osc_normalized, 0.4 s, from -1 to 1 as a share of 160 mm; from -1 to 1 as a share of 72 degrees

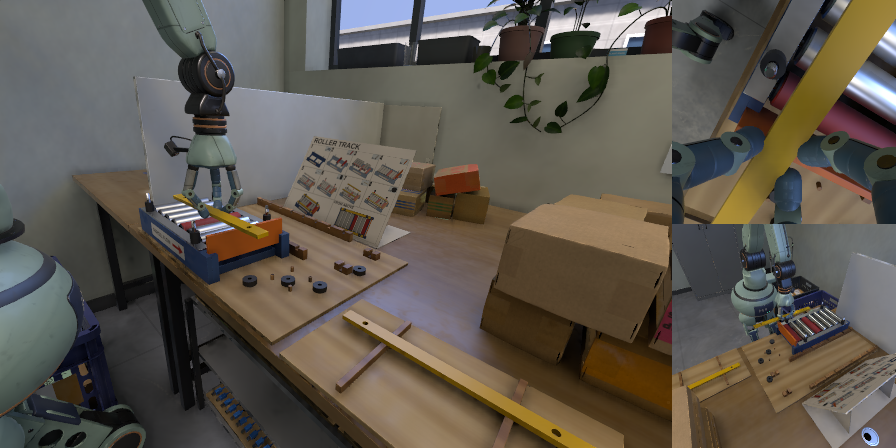R 308 4 903, -1 -1 -100, 100 0 -1, 21, tips 0 -22 147, 12 11 144, -13 11 144. Base. Camera 15 -581 1108, 71 62 -34, 67 -74 6

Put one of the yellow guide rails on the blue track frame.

[-0.028, 0.573, 0.000, -0.002, -0.002, 0.000, 0.92, 0.000, 0.000, 0.000, 0.000, 0.000, 0.000, 0.000, 0.000, 0.000, 0.000, 0.000, 0.000]
